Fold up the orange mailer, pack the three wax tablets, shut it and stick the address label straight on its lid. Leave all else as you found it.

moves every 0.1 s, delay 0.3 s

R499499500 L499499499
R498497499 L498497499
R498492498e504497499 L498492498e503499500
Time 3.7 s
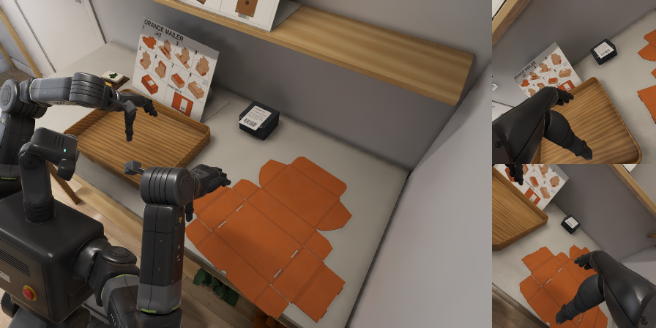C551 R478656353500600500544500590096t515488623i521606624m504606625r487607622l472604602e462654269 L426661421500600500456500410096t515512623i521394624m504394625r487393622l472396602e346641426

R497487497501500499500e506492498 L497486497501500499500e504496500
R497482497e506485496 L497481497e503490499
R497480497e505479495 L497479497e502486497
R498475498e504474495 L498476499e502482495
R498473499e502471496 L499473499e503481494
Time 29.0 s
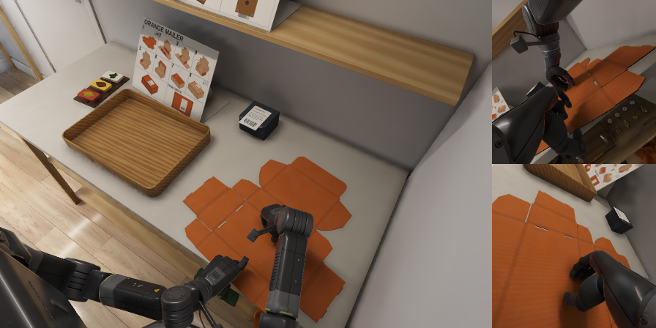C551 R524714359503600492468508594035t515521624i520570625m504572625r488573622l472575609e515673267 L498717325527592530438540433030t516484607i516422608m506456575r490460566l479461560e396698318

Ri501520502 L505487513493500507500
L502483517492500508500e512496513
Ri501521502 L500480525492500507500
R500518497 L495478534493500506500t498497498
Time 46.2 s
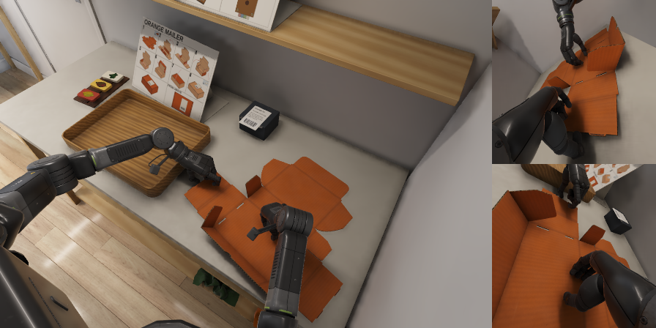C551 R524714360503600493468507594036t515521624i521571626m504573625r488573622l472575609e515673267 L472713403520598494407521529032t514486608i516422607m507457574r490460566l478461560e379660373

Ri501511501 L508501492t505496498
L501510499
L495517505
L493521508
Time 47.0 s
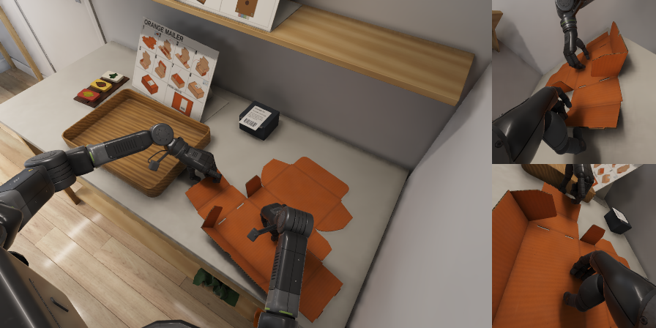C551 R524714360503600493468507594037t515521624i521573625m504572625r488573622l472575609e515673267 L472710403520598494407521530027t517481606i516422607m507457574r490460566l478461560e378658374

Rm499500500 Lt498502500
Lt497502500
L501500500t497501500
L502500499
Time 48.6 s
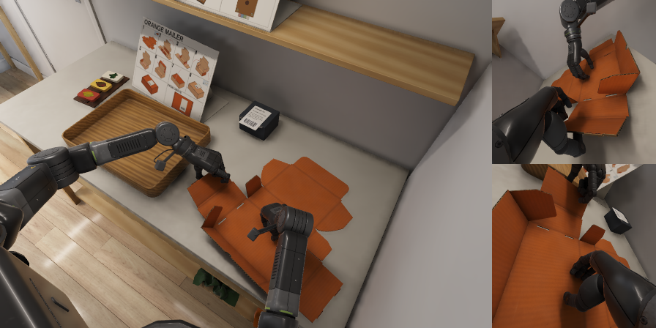C551 R524714360503600493468507594037t515521624i521572625m504573625r488573622l472575609e515673267 L481699395521598494407522529030t516484607i516422607m507457574r490460566l478461560e380655376

Ri501510502 L534489466499500497500t500497500i500502500m500500499r500500499l501500499e522503499
Ri501510503 L533497466499500497500t500494499i501505499m500500497r500500497l501500497
L531504468499500496500t500491498i501507498
Ri501511502 L528508471499500496500t500497499i500502499m500500497r500500497l500500497
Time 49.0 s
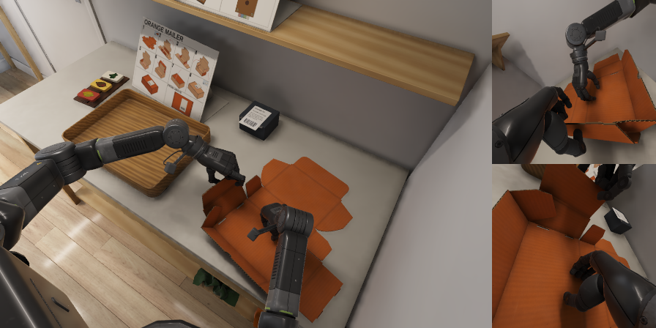C551 R524714360503600493468507594037t515521624i521572625m504573625r488573622l472575609e515673267 L494687382524597493408525529029t516484607i516424607m507457574r490460566l478461560e387653377

L518508483t501501500i499498501m500500502r500500502l500500502
L506501497t500506501i499494502l500500502
L491488513500500502500t499506501i499495501
L480476523501499505500t499505501l500500501
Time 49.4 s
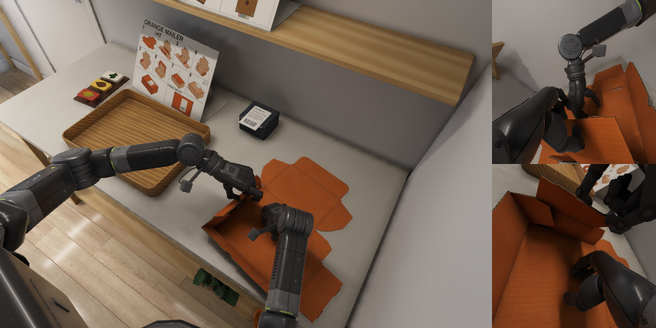C551 R524714360503600493468507594037t515521624i521572626m504573625r488573622l472575609e515673267 L507688369529595491409530528020t516478606i517430606m507456571r490460563l479461557e396657375

L478475522501495504500t500504501i500498500
L481482511501490501500t501502500
L479489499500485499500
R500517493i501511501 L473492488499481498500t501498499
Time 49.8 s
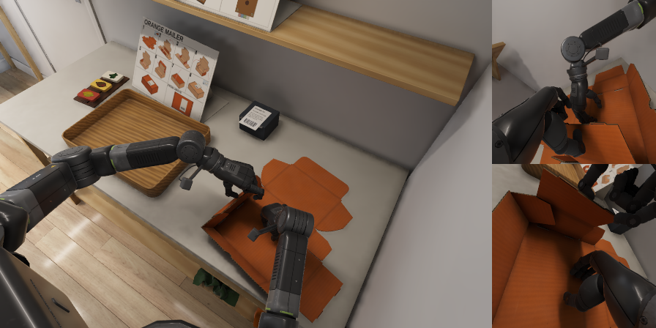C551 R524714360503600493468507594037t515521624i521572626m504573625r488573622l472575609e515673267 L504683372526596492408528528030t515485607i516423608m507457574r490460566l479461559e394654377

R502498493494502498500 L467495477499480497500t500498499
R503475495495503498500 L466496472499482497500
R502453498497503499500 L478497480499489498500
R500440498i499494499 L491498490500495499500
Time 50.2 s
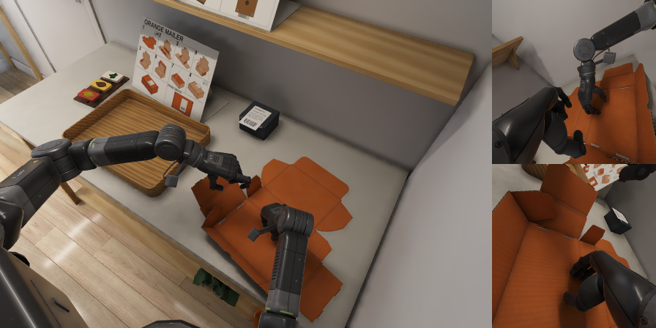C551 R524714360503600493468507594037t515521624i521573626m504573625r488573622l472575609e515673267 L494677372528596498404528509031t516486607i516422608m507456574r490460566l479461559e382651378

R496441495i499491499
R495446493i499491499e518478503
R496466494e516483500
Re508491499
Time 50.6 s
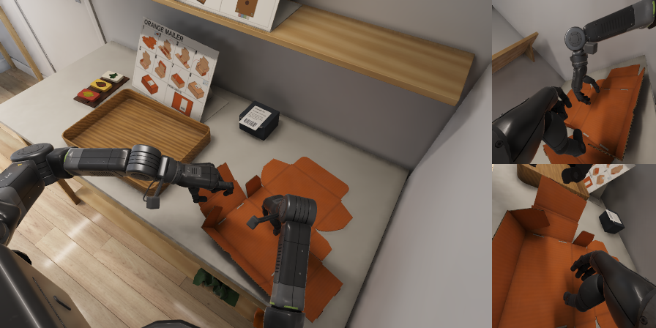C551 R524699358503599489472512595041t515521624i522581627m504573625r488573622l472575609e519669269 L485676365531595503405532492030t516484607i516422608m507456574r490460566l479461559e371653376

hold
hold
hold
hold
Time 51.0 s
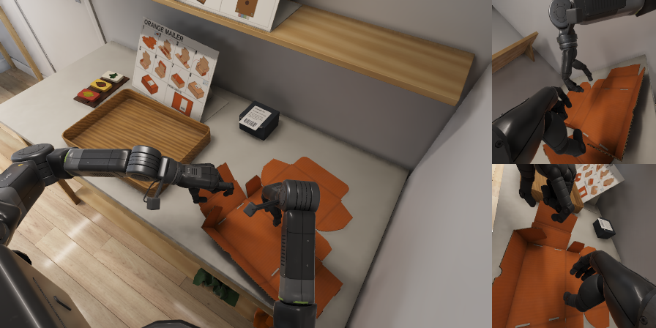C551 R523684357504599488471513595037t515521624i521573626m504573625r488573622l472575609e524663270 L485676365531595503405531492030t516484607i516422608m507456574r490460566l479461559e371653376

L500499498
L499498497
hold
L500499498
hold
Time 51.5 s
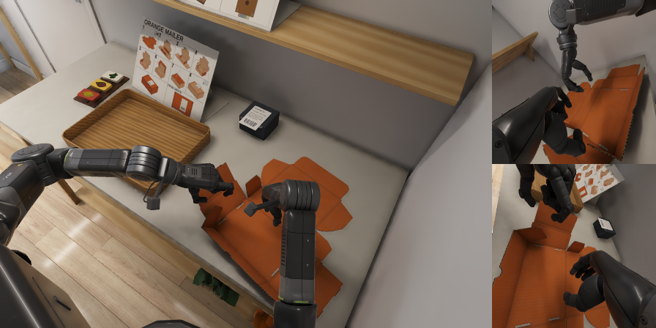C551 R523684357503599488471513595037t515521624i521573626m504573625r488573622l472575609e524663270 L485676365531595503405531492030t516484607i516422608m507456574r490460566l479461559e371653375

hold
Lt500500501i500499501m500500501
Lt501503506i500495508m499500508r500500503
Lt502511514i501485516m498490530r500502518l501504509
Lt500520515i502477514m498462546r497480547l500495534
Lt496524509i504482508m498441540r496449552l496465547
Lt499516503i504492502m499448520r497434533l490436532
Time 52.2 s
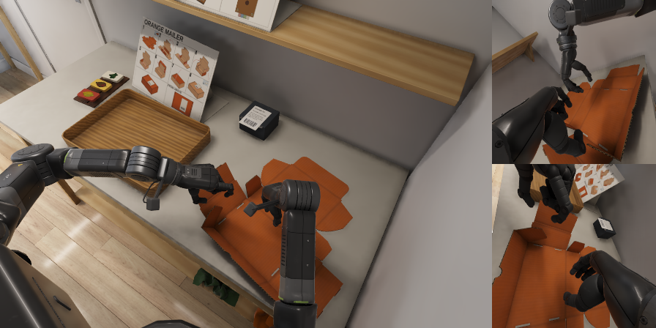C551 R523684357503599488471513595037t515521624i521573626m504573625r488573622l472575609e524663270 L485676365531595503405531492033t517486611i516418613m506457579r491460568l479461560e371653375

Lt500507500i503496500m500475503l493444510
Lt500502499m500491499r501481499l498470495
Lr501493499l501491496
L499500495500499500500t499499500i500501500m500499500r500499500l500496498
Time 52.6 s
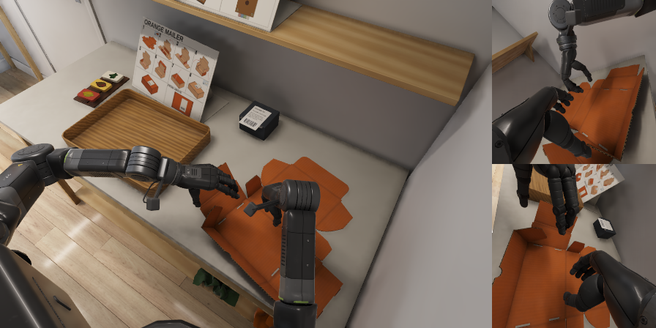C551 R523684357503599488471513595037t515521624i521573626m504573625r488573622l472575609e524663270 L485676365531595503405531492096t515511623i520397625m504399626r487406623l473416609e371653375

L497502486501497499500m500501500
L495503479501494498500t500496501i500502500m500504500r500504500l500501501
L494503477501493497500t500492502m500501500
L495504478501493497500t500496501i500496499m500501500r500500499l500499499
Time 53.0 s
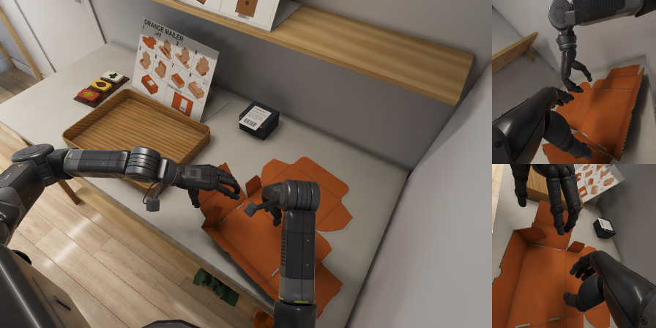C551 R523684357503599488471513595037t515521624i521573626m504573625r488573622l472575609e524663270 L485677364531595503405531491096t515511623i521398625m504395625r487395622l472398603e371653375

L497505480502493497500t500497500i500498499m500504500r500503500l500502501
L498505481502493497500t500497500m500505500r500504500l500504502
R501499499 L498505482501493497500i500502499m500505500r500505500l500504502e505517489
L498506483501493498500t500495500i500503499m500505500r500505500l500504502e505517489
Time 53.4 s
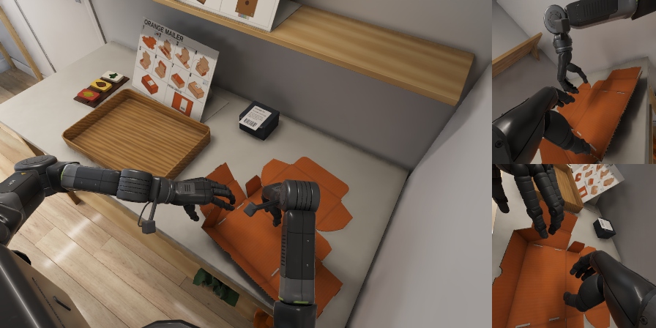C551 R523684357503599488471513595037t515521624i521573626m504573625r488573622l472575609e524663270 L483678355535594508408535482091t515505625i521400626m504397625r487397622l472399604e370660372

R500499499 L498506484501493498500i500504500m500505500r500505500l500502501e506518487
L498506485501493497500t500496500i500505500m500505500r500505500l500503501
L499507487502493497500t500497500i500506500m500505500r500505500
L499507487502493497500t500496500m500505500r500505500l500503501
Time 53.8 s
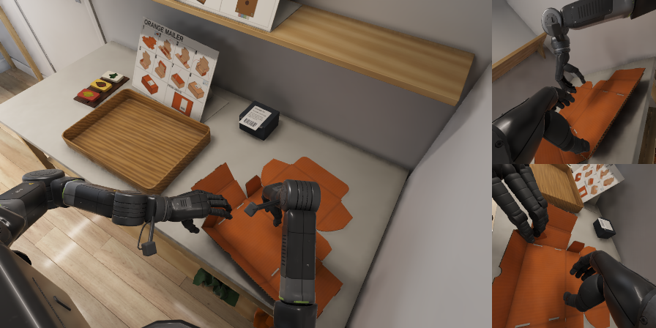C551 R523684357503599488471513595037t515521624i521573626m504573625r488573622l472575609e524663270 L482681348537592513412539474082t515500625i521403625m504404625r487404622l472405607e372667367

L500507488501492498500t500496500i500505500m500505500r500505500l500503501
L500507490501492498500t500495500i500503500m500501500r500506500l500505501
L500508491501493497500t500499500m500501500r500501500
L500508492502493497500t500496500i501505500m500505500r500505500l500505500
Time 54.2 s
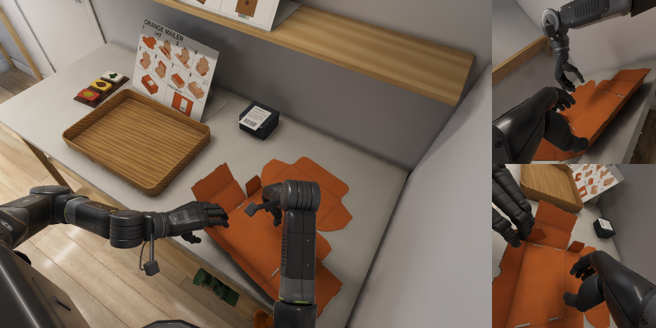C551 R523684357503599488471513595037t515521624i521573626m504573625r488573622l472575609e524663270 L482684344540590519417544465071t515496624i521409625m504410625r488410622l472408608e374675360

L500508492502493497500t500496500i501505500l500503500
L501508493501493497500i500506500m500505500r500505500l500505500
L501508495501493497500t500496500i500505500m500505500r500504500l500503500
L500508495501493498500t500496500i500505500m500505500r500505500l500505500
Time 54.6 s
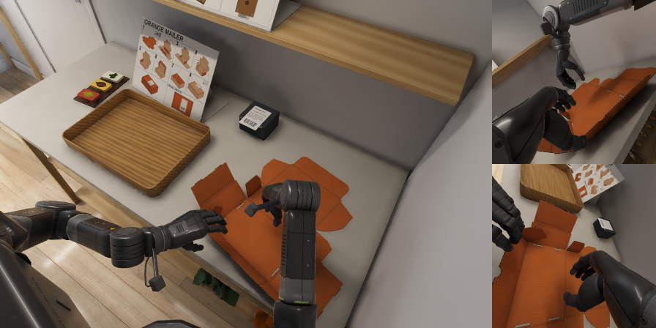C551 R523684357503599488471513595037t515521624i521573626m504573625r488573622l472575609e524663270 L482687340541588524423547457063t515492624i521414625m504414625r488415622l473415609e376682352

L500509496501493498500t500496500i500505500m500505500
L500508497501493497500t500496500i500505500m500505500r500505500l500505500
L500509498501495498500t500496500i500505500m500505500r500504500e500504492
L501509500501497499500t500496500i500505500m500505500r500505500l500505500
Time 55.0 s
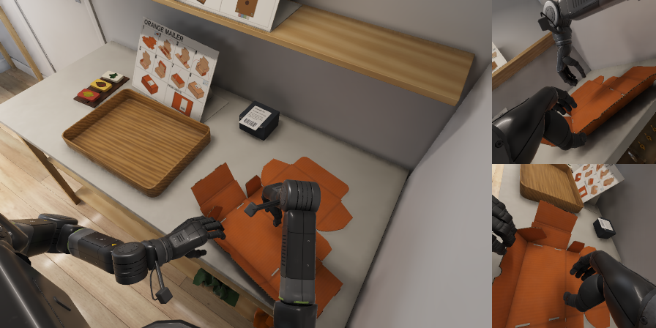C551 R523684357503599488471513595037t515521624i521573626m504573625r488573622l472575609e524663270 L482691339541586530430551450052t515487624i521421625m504421625r488421622l473420609e376687345

L503510503t500496500i500504500m500505500r500504500
L505510504t500495500i500505500m500505500r500505500l500505500
L506510506t500495500i500504500m500504500r500504500
L506511506t500495500i500505500m500505500r500505500l500505500
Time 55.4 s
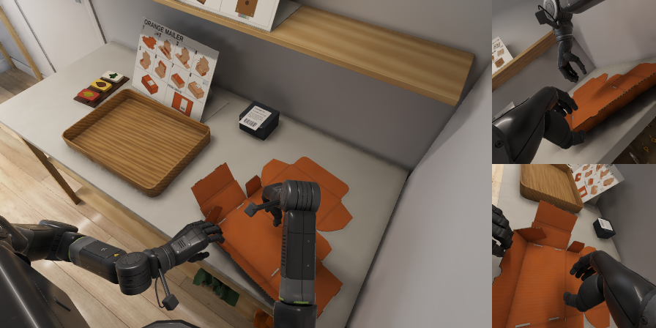C551 R523684357503599488471513595037t515521624i521573626m504573625r488573622l472575609e524663270 L483695339541585533434553446041t515483624i521427625m504427625r488427622l472425609e377689341

L506514506t500495500i500504500m500504500r500504500
L507515506t500495500i500505500m500505500r500505500l500505500
L508516507t500495500i500504500m500504500r500504500
L507514506t500495500
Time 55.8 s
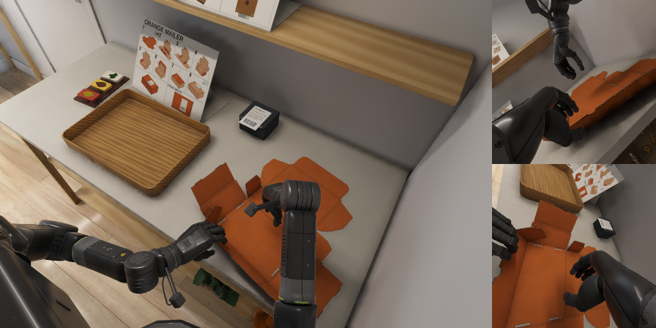C551 R523684357503599488471513595037t515521624i521573626m504573625r488573622l472575609e524663270 L485700341541585533434553446029t515477625i521433625m504433625r488432622l472431609e377689341

L503508503t500496499
Lt500499500
Lt500496499i500502500m500501500
L500499499t501491498i500505499m500502499r500506500l500506500
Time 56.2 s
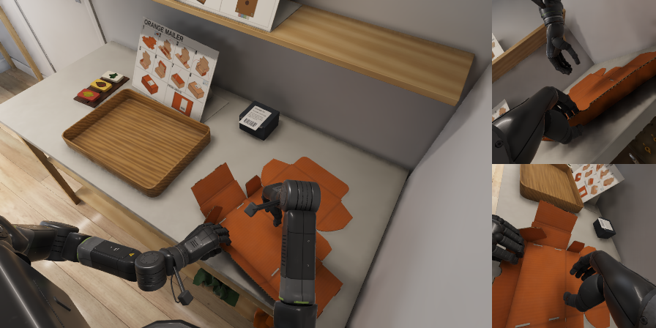C551 R523684357503599488471513595037t515521624i521573626m504573625r488573622l472575609e524663270 L488707344541585533434553447019t515471625i521437625m504437625r488437622l472434609e377690341

Lt500497500i500503500m500504500r500504500l500504500
Lt500498501i500504500m500504500r500505500l500505500
Lt499500501i500503500m500504500r500505500l500505500
Lt499497500i500504500m500505500r500505500
